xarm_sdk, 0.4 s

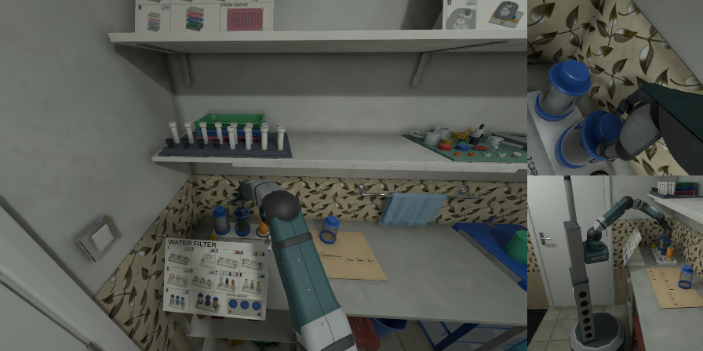R 769 70 203, 0 0 -100, 100 8 0, 31, tips 14 15 125, 15 77 125, 7 45 70. Base. Camera 27 149 847, 83 -23 -50, -27 -96 0
arm.set_servo_cartesian([769.0, 69.8, 203.0, 179.9, 0.1, 94.5])
arm.set_gripper_position(279)
arm.move_thumb(13.5, 14.5, 124.5)
arm.move_index(14.9, 77.4, 125.3)
arm.move_middle(6.6, 44.6, 69.8)
base.move(0.0, 0.0, 0.0)

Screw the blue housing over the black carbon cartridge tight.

arm.set_servo_cartesian([768.8, 69.0, 202.8, 180.0, 0.2, 94.4])
arm.set_gripper_position(221)
arm.move_thumb(-8.1, 20.3, 124.6)
arm.move_index(36.0, 71.9, 125.3)
arm.move_middle(6.6, 44.6, 69.9)
base.move(-0.1, 0.0, 0.0)
